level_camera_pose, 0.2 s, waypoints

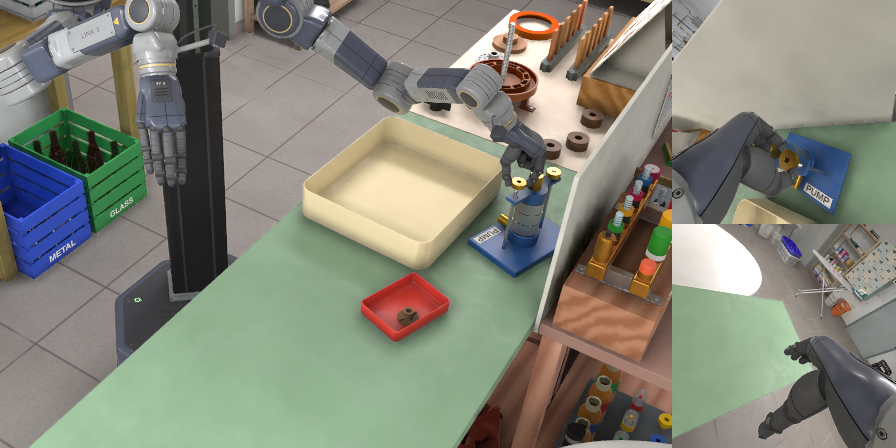R -229 874 1222, 0 100 0, 21 0 -98, 96, tips 15 -12 123, 21 106 124, 4 106 125, -13 107 122, -28 104 102. L 424 1070 1457, -1 100 0, -100 -1 -1, 14, tips 15 -25 124, 15 -64 126, 7 -45 62, -10 -43 56, -22 -41 51. Base. Camera 1268, 3 64 77, 100 -5 0
R443718556500600500521500402096t500500500i500500500m500500500r500500500l500500500 L606768614499600500400499499014t500500500i500500500m500500500r500500500l500500500 B500500500

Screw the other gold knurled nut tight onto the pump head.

R443719555 L606770614499600500400499499000t501486496i502515496
